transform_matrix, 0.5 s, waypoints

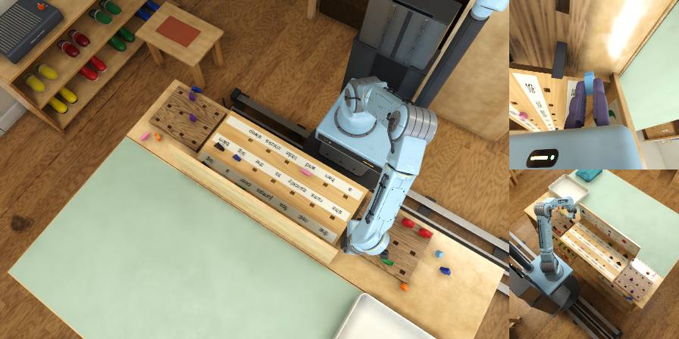R 546 225 51, 10 -15 -98, 88 48 2, 11. Base. Camera 863 173 1342, -27 -26 -93, -57 82 -6
matrix: -0.468 0.878 0.102 0.546 0.866 0.478 -0.149 0.225 -0.180 0.019 -0.984 0.051; gripper: 0.011
base: 0.000 0.000 0.000

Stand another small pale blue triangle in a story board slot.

matrix: -0.018 0.993 0.116 0.549 0.985 0.038 -0.170 0.138 -0.173 0.112 -0.979 0.053; gripper: 0.000
base: 0.000 -0.001 0.000
